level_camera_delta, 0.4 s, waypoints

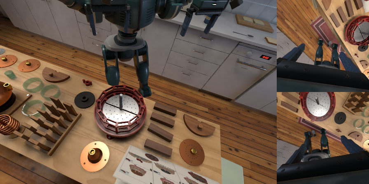R -77 261 480, 0 100 0, -94 0 -33, 110. L 263 248 515, 0 100 0, -94 0 -33, 110. Base. Camera 653, 9 80 60, 99 -11 0

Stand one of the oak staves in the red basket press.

R495506496500506500461 L500500500 B500500500
